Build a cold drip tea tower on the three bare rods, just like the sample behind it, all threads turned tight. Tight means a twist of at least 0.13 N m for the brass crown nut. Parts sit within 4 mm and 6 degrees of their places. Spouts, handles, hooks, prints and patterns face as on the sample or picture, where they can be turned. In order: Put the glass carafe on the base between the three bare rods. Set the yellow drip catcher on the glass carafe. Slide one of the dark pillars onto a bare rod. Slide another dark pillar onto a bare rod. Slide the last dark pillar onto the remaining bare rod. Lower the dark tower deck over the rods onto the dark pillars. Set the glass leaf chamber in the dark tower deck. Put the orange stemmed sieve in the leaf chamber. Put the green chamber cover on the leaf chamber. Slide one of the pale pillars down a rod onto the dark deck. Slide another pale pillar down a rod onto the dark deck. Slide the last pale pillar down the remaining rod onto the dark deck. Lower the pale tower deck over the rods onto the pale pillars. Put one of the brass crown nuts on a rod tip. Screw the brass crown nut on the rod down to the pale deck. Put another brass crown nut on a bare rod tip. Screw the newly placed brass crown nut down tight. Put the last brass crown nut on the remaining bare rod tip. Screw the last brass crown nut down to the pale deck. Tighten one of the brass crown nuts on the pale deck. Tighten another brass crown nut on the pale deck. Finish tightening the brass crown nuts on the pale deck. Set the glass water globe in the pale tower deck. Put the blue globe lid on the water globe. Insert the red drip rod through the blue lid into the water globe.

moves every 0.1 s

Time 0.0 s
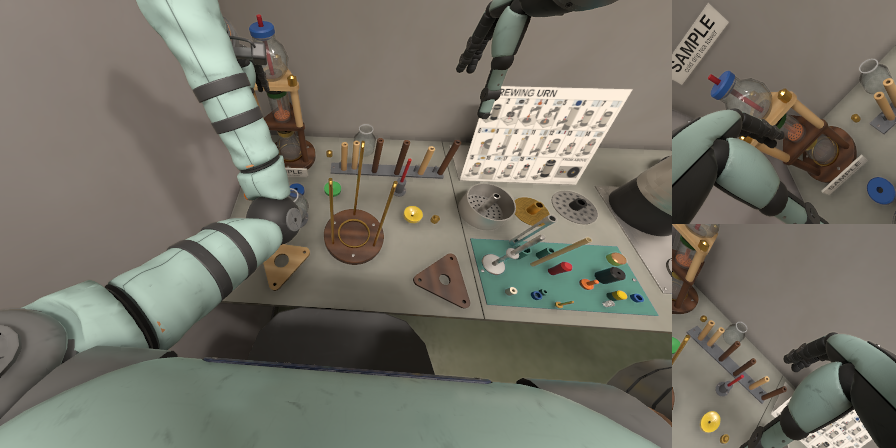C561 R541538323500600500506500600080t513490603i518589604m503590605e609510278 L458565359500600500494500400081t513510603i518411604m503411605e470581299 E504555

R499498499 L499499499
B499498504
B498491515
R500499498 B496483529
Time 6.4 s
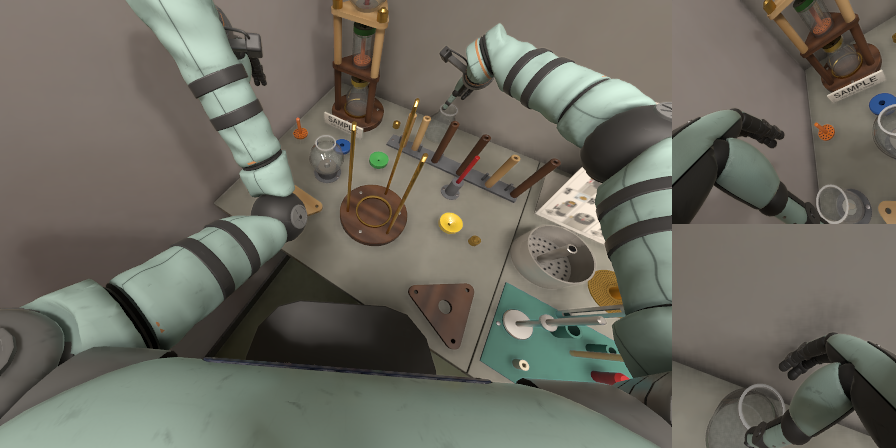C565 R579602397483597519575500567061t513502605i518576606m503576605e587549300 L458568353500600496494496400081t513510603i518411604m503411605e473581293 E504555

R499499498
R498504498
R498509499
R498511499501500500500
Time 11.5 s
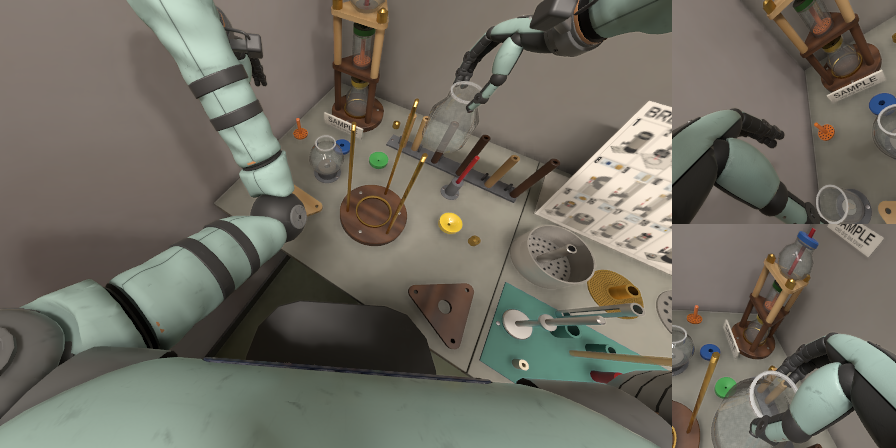C565 R547555333475597499490499599043t513510605i517566605m503566605e620522267 L458568353500600496494496400081t513510603i518411604m503411605e472581294 E504555

R474495469499482500500
R473495478499482501500
R472497485499481501500
R472502491499481500500
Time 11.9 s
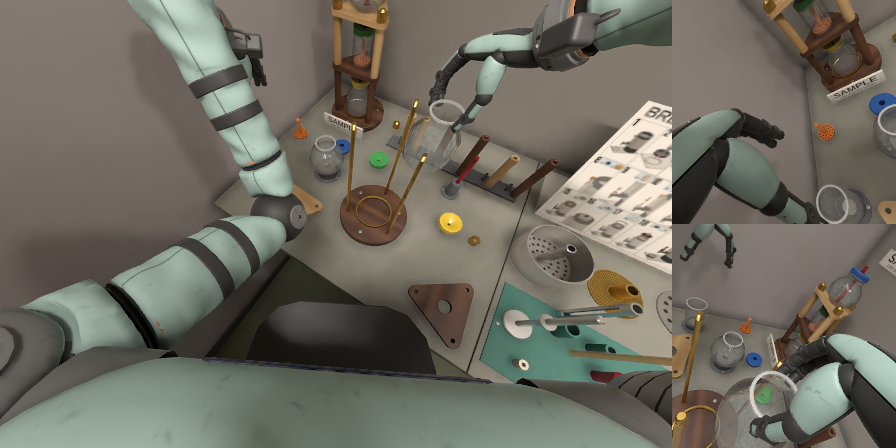C565 R535554323476597491463500593043t513510605i517566605m503566605e619523269 L458568353500600496494496400081t513510603i518411604m503411605e472581294 E504555

R473511495500482500500
R474523497500484500500
R478536499500486500500
R483544500500489501500
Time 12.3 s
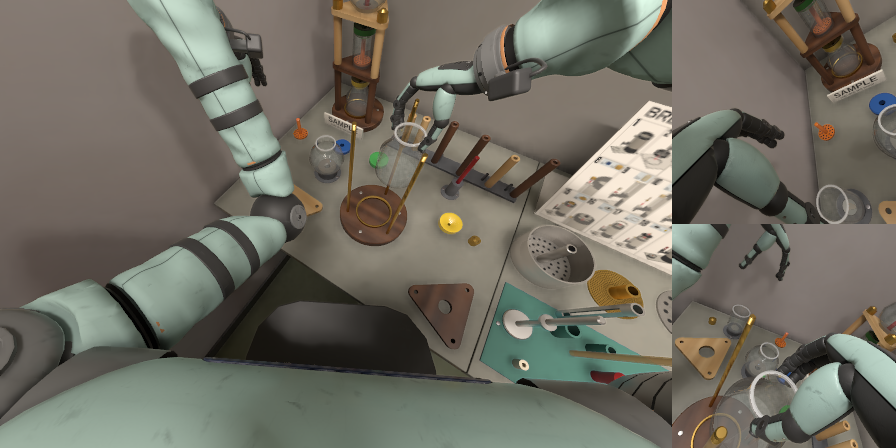C565 R525565321480597485441500581043t513510605i517566605m503566605e615529278 L458568353500600496494496400081t513510603i518411604m503411605e472581294 E504555

R488548500500492501500
R492549500500495500500
R495549500500497500500t500518497m501493499
R497543499
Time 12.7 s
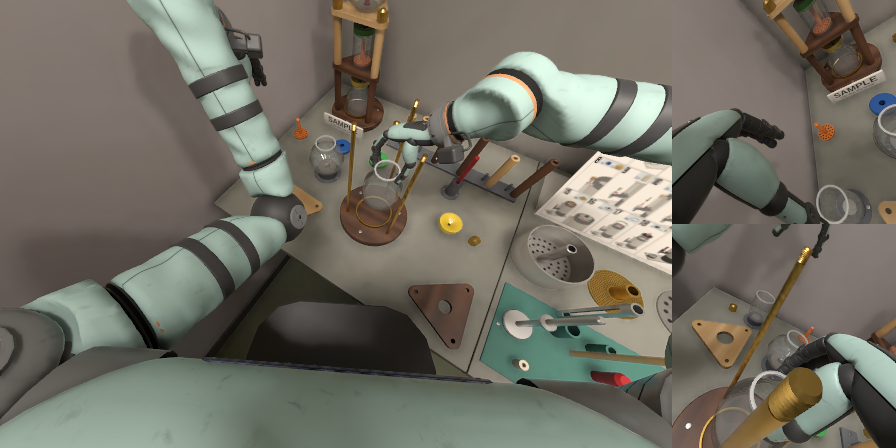C565 R521585322481597482434500575043t513510605i517566605m503566605e612542282 L458568353500600496494496400081t513510603i518411604m503411605e472581293 E504555

R498533499
R499524499
R499518498
R499510499
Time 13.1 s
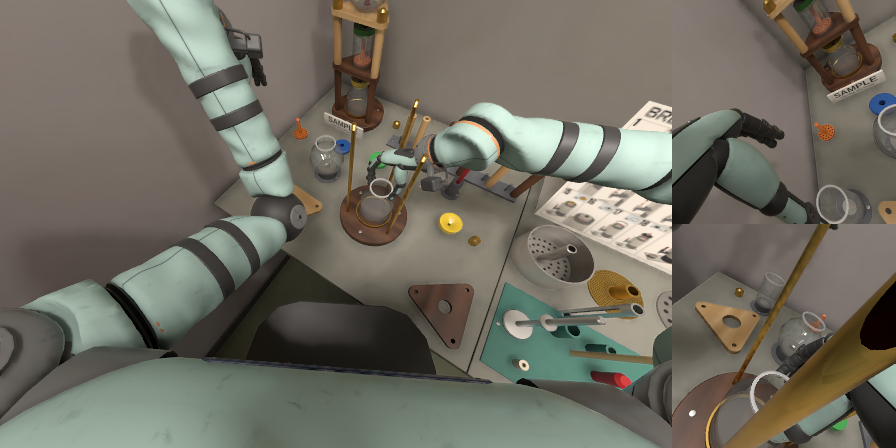C565 R521600322480596482433500575043t512510605i517566605m503566605e612549282 L458568353500600496494496400081t513510603i518411604m503411605e472581294 E504555

R500503499
hold
R499497499
hold
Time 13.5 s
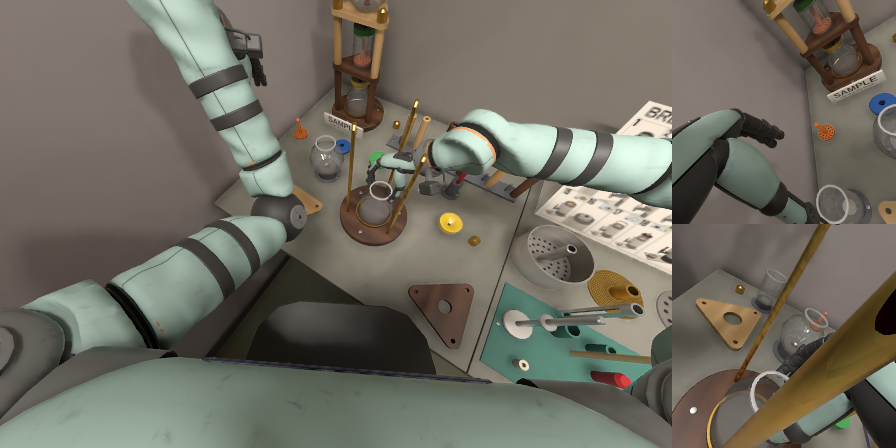C565 R521602322480597483434500575043t512510605i517566605m503566605e612550282 L458568353500600496494496400081t513510603i518411604m503411605e472581294 E504555

hold
hold
R499498500
hold
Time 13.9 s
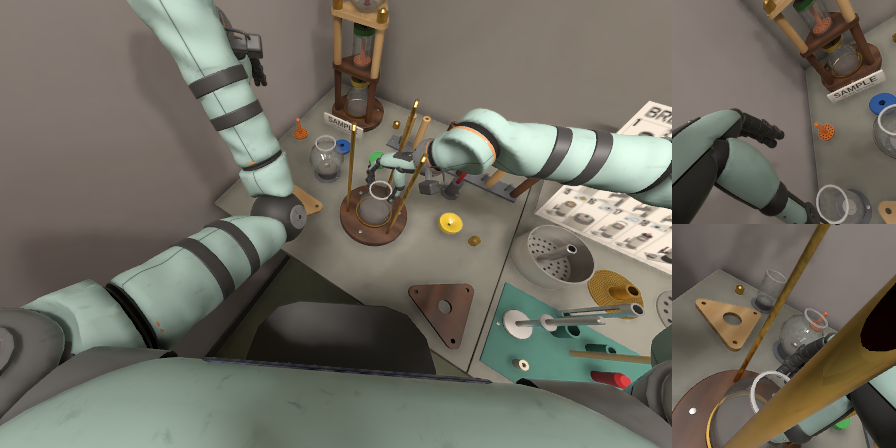C565 R521602322480596482434500575043t512510605i517566605m503566605e612550282 L458568353500600496494496400081t513510603i518411604m503411605e472581294 E504555

hold
hold
R499499499502499499500
R498501500503499498500
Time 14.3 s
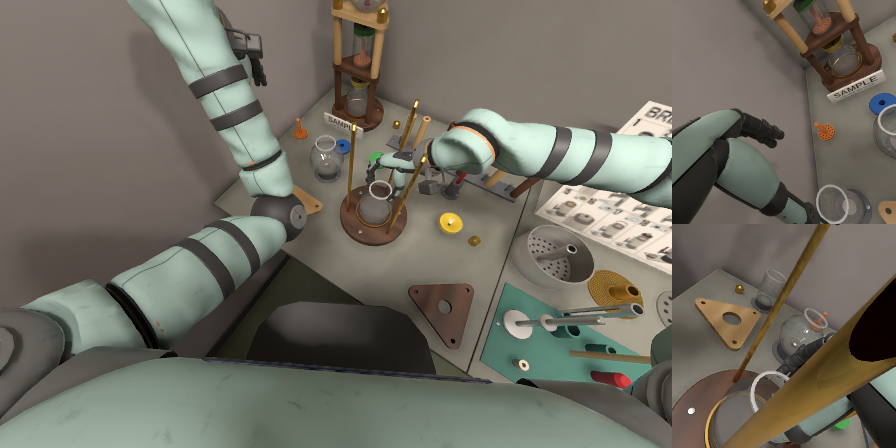C565 R521602322481597483433500575043t512510605i517566605m503566605e612550282 L458568353500600496494496400081t513510603i518411604m503411605e472581294 E504555

R498503500
R499504499t502518498
R499504499
R499503499
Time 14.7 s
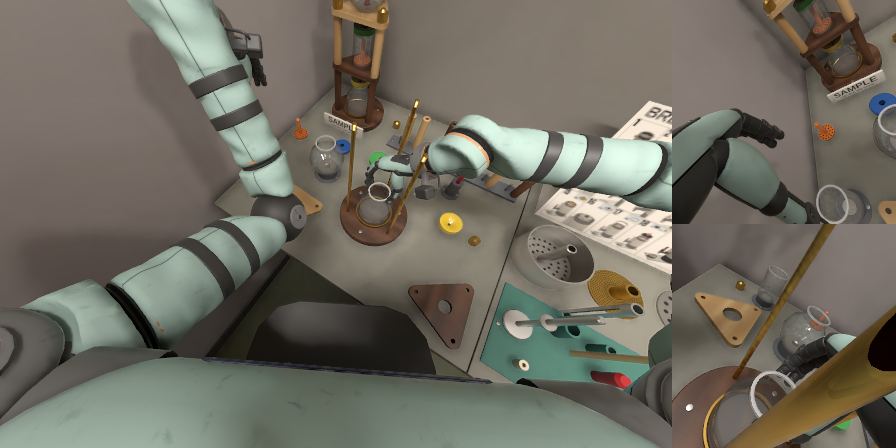C565 R520604322482597485433499574043t512510605i517566605m503566605e611551282 L458568353500600496494496400081t513510603i518411604m503411605e472581294 E504555

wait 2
R499499498t501514498i500492499m500495499
Rt500505500i500497500m500498500
Rt500499500i500501500m500501500
Rt500499500i500501500m500501500
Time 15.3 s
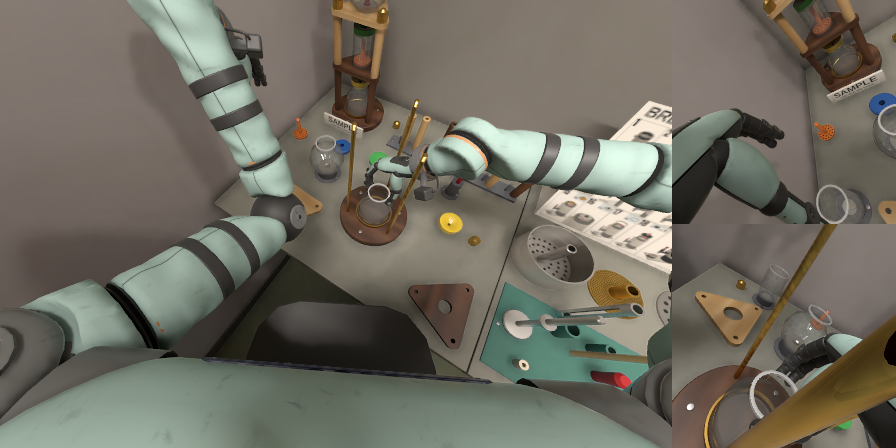C565 R520605322482597485433499574045t513509605i518567605m503567605e611552283 L458568353500600496494496400081t513510603i518411604m503411605e472581294 E504555

Rt500498500i500502500m500502500
Rt500498500i500502500m500503500
Rt500495500i500506500m500506500
Rt500494500i500508500m500508500
Rt500496500
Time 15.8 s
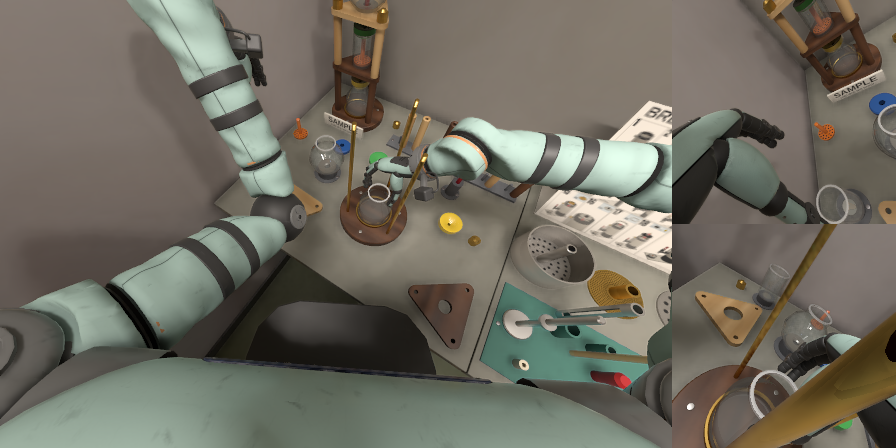C565 R520605322482597485433499574058t513503605i518574605m503574605e611552283 L458568353500600496494496400081t513510603i518411604m503411605e472581294 E504555

hold
R499497499
R499491499
R499483499
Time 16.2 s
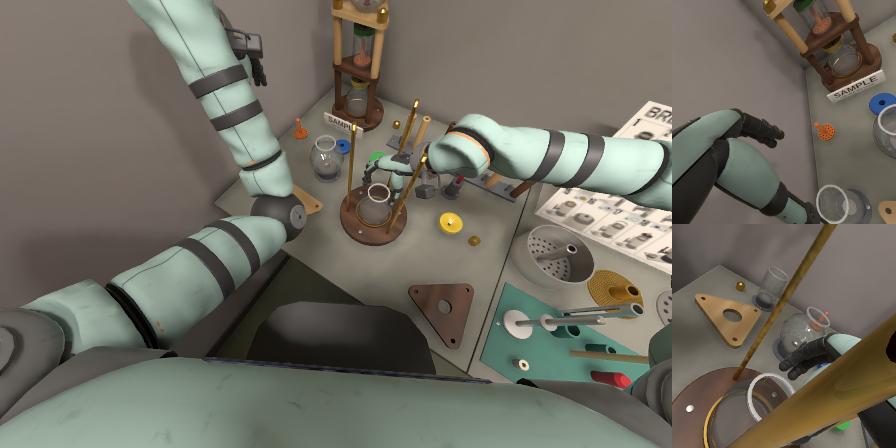C565 R520603322482597485433499574061t513502605i518576605m503576605e611551283 L458568353500600496494496400081t513510603i518411604m503411605e472581294 E504555

R499477499
R499473499
R499471499
R499471499
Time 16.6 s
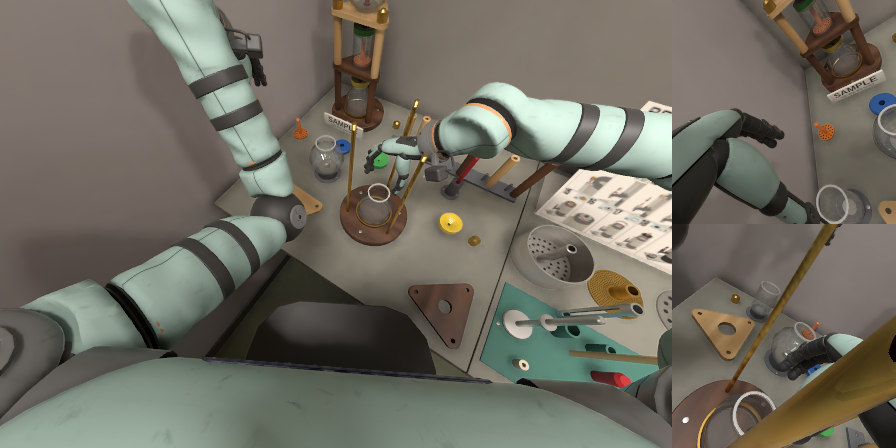C565 R520591322482597485433499574061t513502605i518576605m503576605e612545283 L458568353500600496494496400081t513510603i518411604m503411605e472581294 E504555

R499476499
R499481499
R499489499
hold
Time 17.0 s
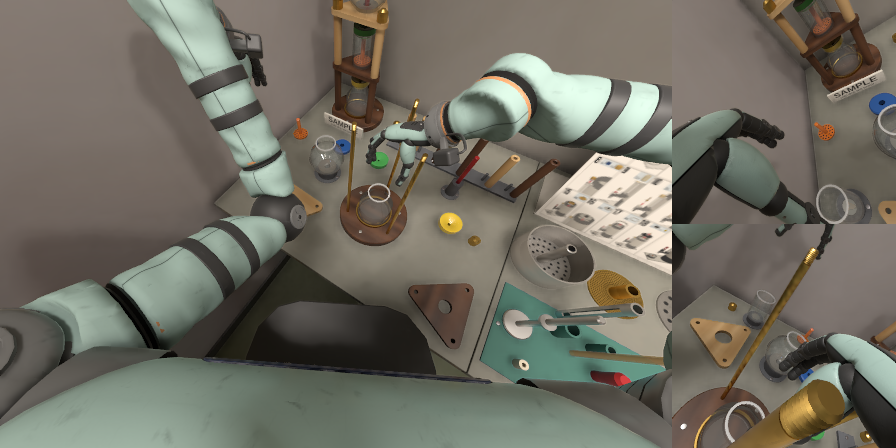C565 R520585322482597485433499574061t513502605i518576605m503576605e612540283 L458568353500600496494496400081t513510603i518411604m503411605e472581294 E504555

hold
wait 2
R497491502501505499500t500497500i500504500m500503500 L500506503502501500500
R494482505501509498500 L501516508503502500500e468524499
R492476508501513497500i500503500m500503500 L501526512504503500500e446533498
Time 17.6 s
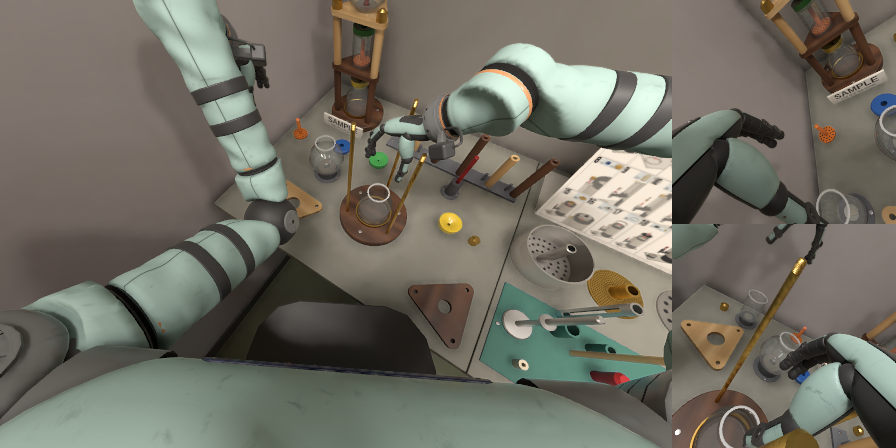C565 R520583323482597486437499577064t513501605i518578605m503578605e610538284 L458570355499600498493498400081t513510603i518411604m503410605e466586293 E504555

R491472511501516496500 L501533512504504500500e432533495
R493472511501517496500 L500530499501506499500e448525491
R498475510501518497500 L499520486499508498500e471517489
R504479508501518497500 L500510481499509498500e483513490
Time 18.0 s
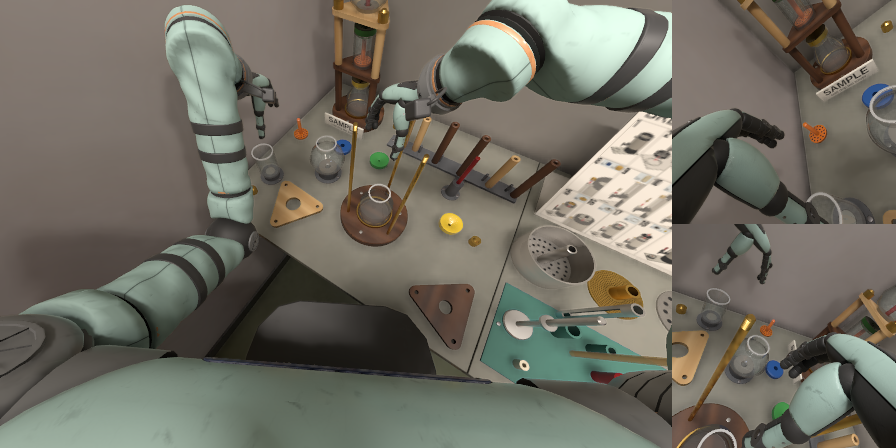C565 R518570329485599492461502592068t513499605i518580605m503580605e605529288 L459584356499600501484500401081t513510603i518411604m503410605e446598289 E504555

R508482507500517497500 L500504481499507498500e487509492
R513486507500517497500 L499501488499504499500
R517490507500518497500
R521494506500518497500 L500499499500500500500
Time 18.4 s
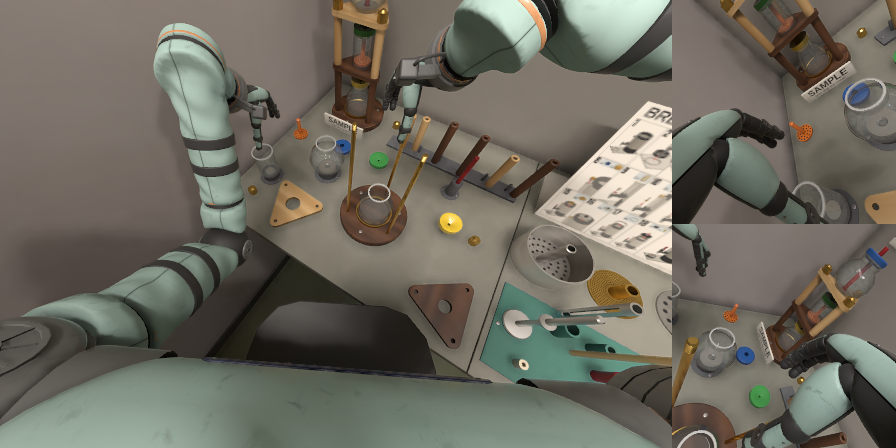C565 R523565333487599495487503599068t513499605i518580605m503580605e603523288 L459586351500600500477500403081t513510603i518411604m503410605e443600287 E504555

R523497504500517497500 L500498499
R526501501500517497500
R527503500500518497500
R527507498499518497500
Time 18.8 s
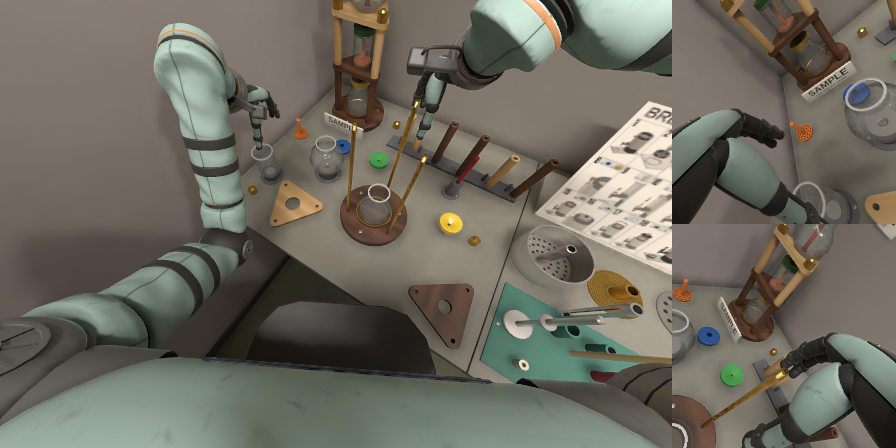C565 R534565335490600498515503599068t513499605i518580605m503580605e605520285 L459586351500600500477500403081t513510603i518411604m503410605e443600287 E504555

R527512496499518497500
R527516494500518497500
R526520492500517498500
R525524490499517498500
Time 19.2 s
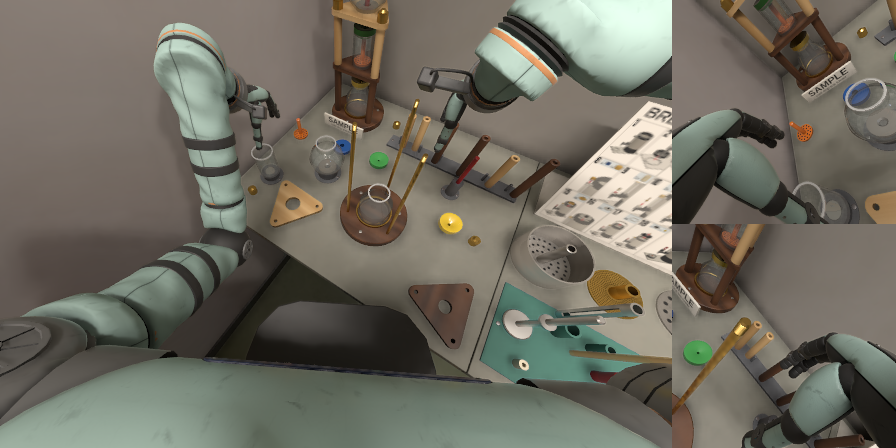C565 R547573333493600500541503591068t513499605i518580605m503580605e609521282 L459586351500600500477500403081t513510603i518411604m503410605e443600287 E504555

R524527488499518498500
R522530486500518498500
R521533484500517497500
R520536482499517497500
